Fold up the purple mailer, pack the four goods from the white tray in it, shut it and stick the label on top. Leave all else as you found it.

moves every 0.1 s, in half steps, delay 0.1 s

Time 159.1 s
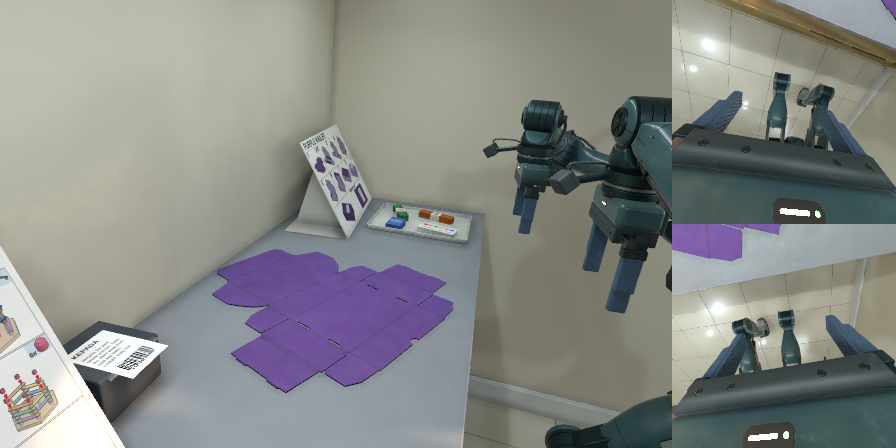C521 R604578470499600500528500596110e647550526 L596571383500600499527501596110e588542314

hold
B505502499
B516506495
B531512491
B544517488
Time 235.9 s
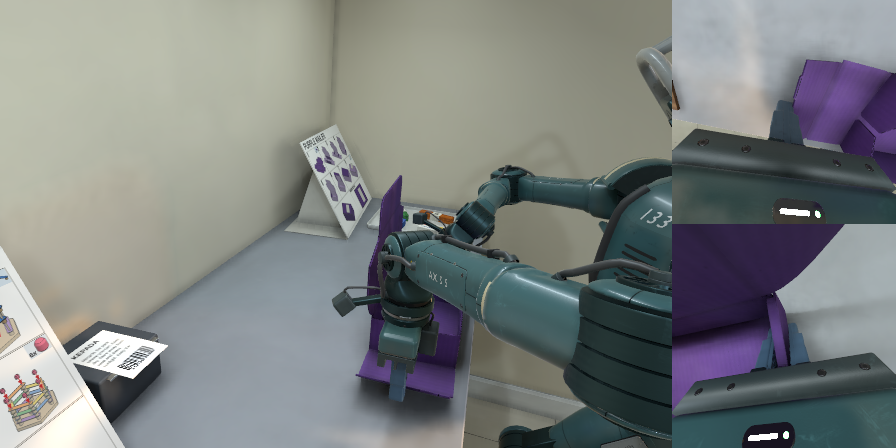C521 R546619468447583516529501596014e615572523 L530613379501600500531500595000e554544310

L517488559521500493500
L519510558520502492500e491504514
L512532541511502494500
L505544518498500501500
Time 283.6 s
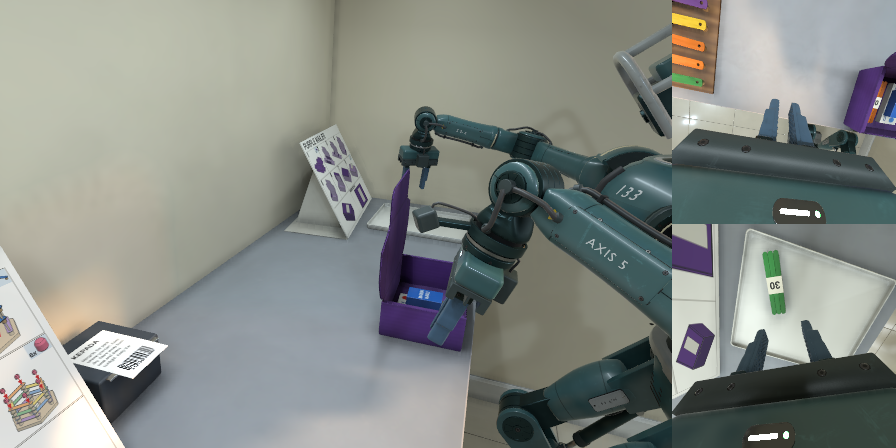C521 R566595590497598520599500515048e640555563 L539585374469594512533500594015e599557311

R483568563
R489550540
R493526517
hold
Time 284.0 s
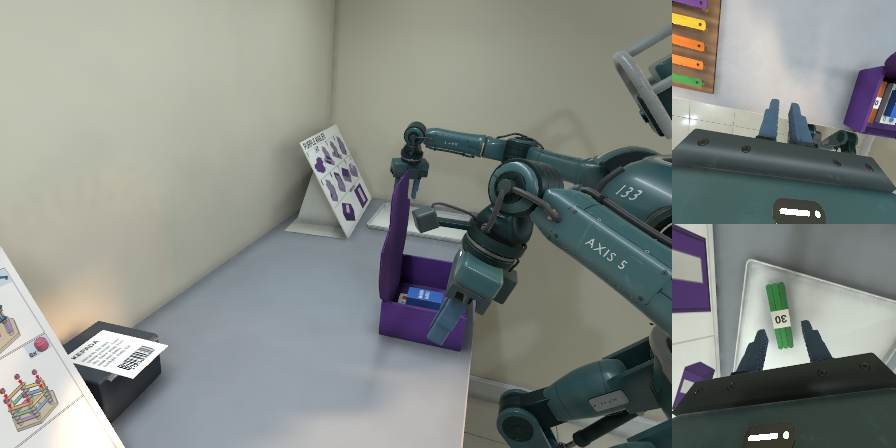C521 R564606600498598520599500514048e635558561 L539585374469594511533500594015e599557311

R498500501
hold
R499504503500502500500
R495530507500510500500
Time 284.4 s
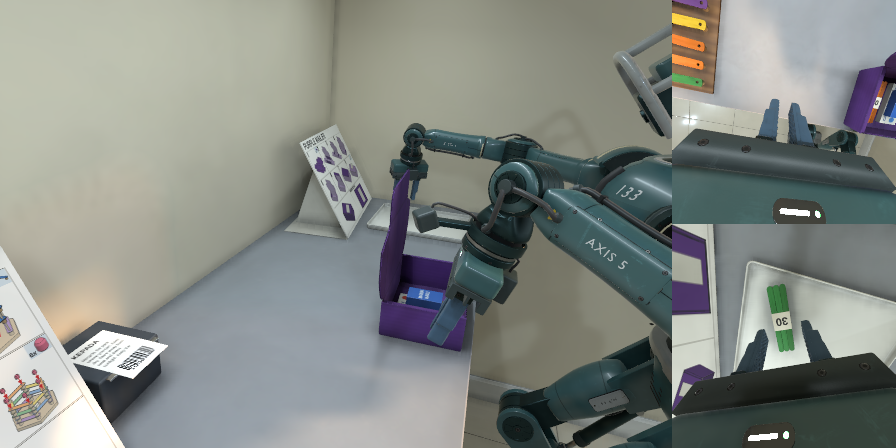C521 R564606600497598521599500514048e635559561 L539585374469594512533500594015e599557311

R491558514500516500500
R494566514500512500500
R498554513
R499532507
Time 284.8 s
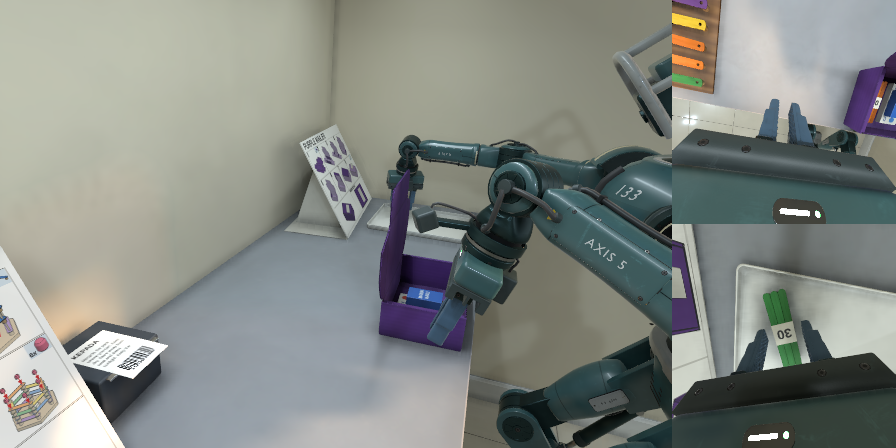C521 R563617603499598520600500506048e631562559 L539585374469594511533500594015e599557311

hold
hold
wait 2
R500500500500500500474
hold
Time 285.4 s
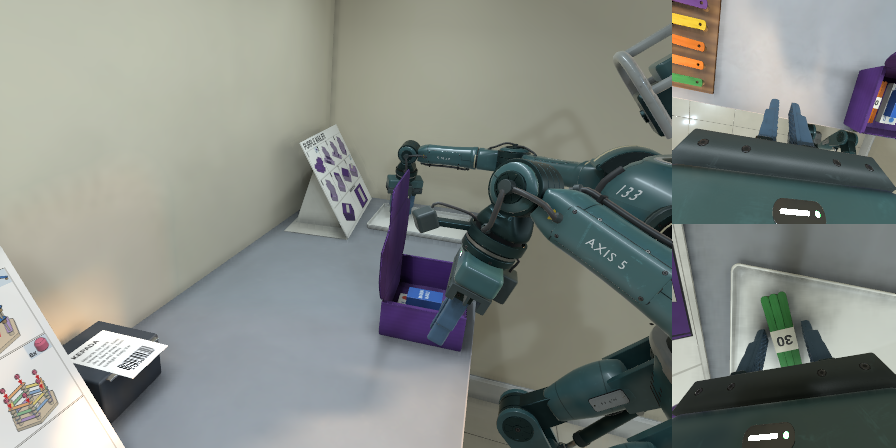C521 R563620603499598521600500506048e631564559 L539585374469594512533500594015e599557311

hold
hold
hold
hold
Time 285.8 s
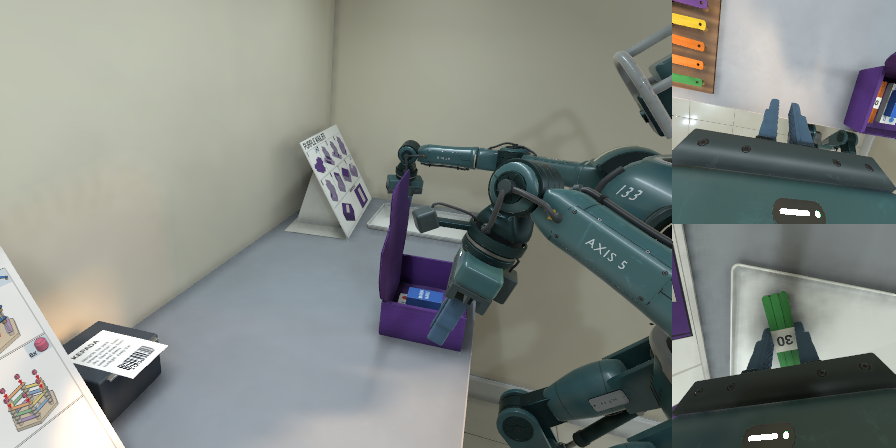C521 R563620603499598521600500506029e631564559 L539585374469594512533500594015e599557311

R500494500500500500491
R500466500
R500432500
R502402495
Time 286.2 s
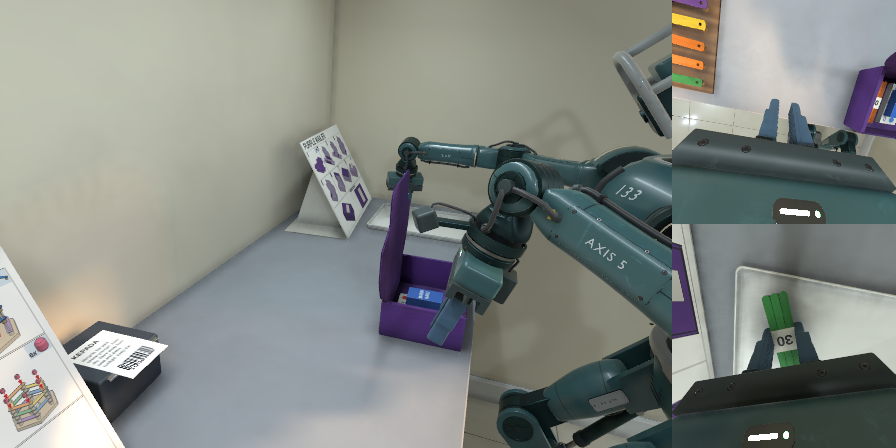C521 R563613603499598521600500506029e631561559 L539585374469594511533500594015e599557311

R504390482500496500500
R509412448500488500500
R518446414500480500500
R525476388499474498500
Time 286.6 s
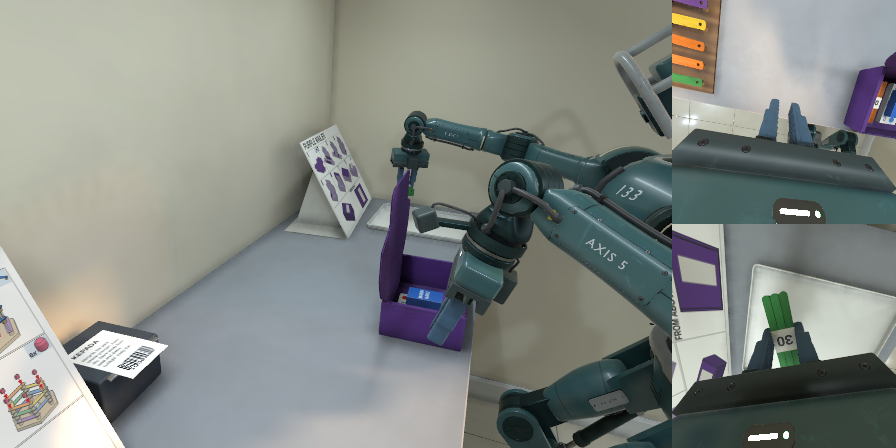C521 R565595593497598521599501514029e638555562 L539585374469594512533500594015e599557311

R529490374499470498500
R530496367499470498500
R530496367497470499500
R529498365496468497500e518494504
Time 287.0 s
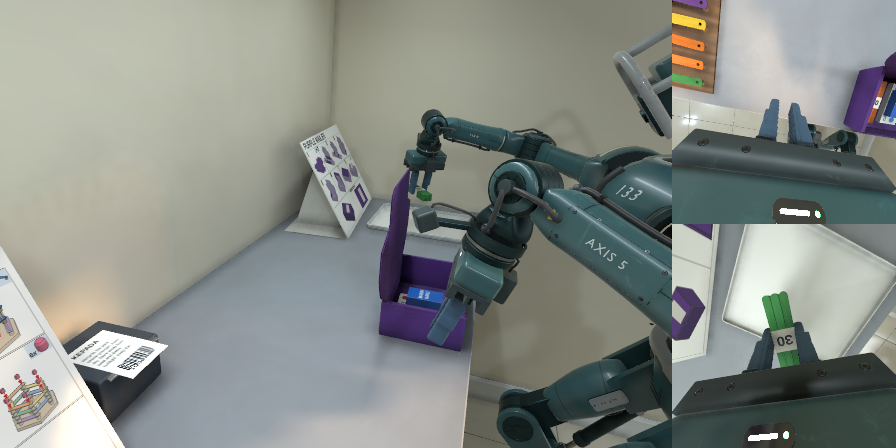C521 R570593570493597521595500532029e646555565 L539585374469594512533500594015e599557311

R529498365496468497500
R529496365497470499500
R529496365497470499500
R529498365499468498500
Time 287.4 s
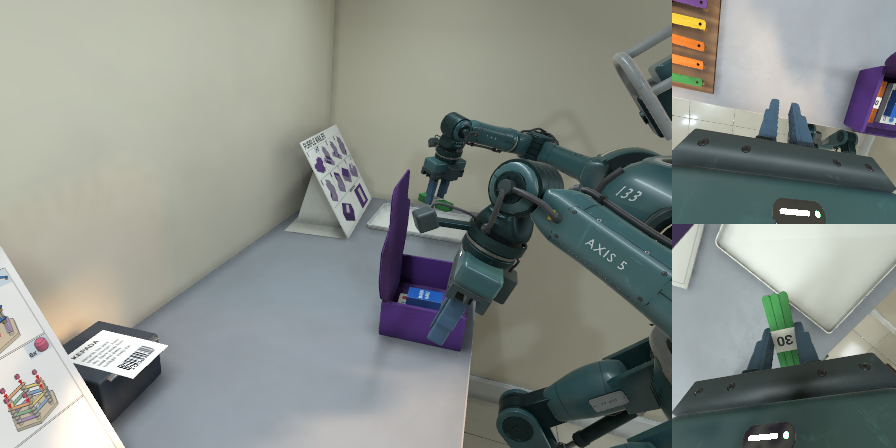C521 R577591539488598518584500555029e647554565 L539585374469594511533500594015e599558311

R527498366499468498500
R523498366497468499500
R515500364497468499500
R493506366497466499500e411484454
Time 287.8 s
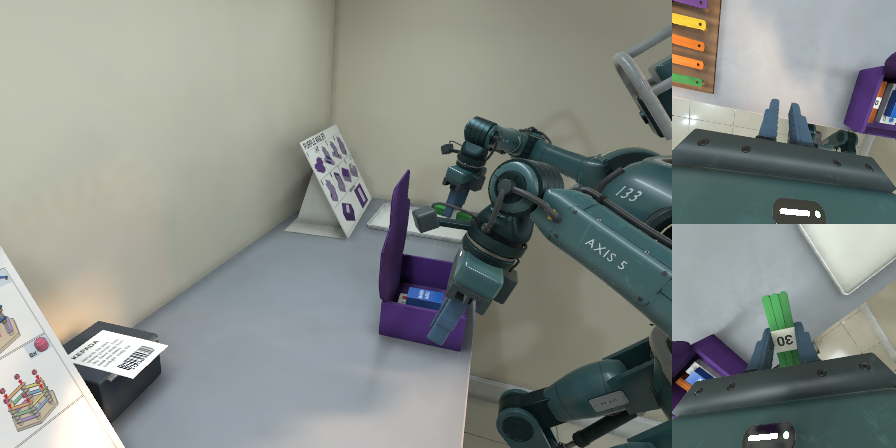C521 R581591511485598515569500572029e635552561 L539585374469594511533500594015e599558311

R468512370499466498500
R449518376497466499500
R439522379497466499500
R436520382498466501500
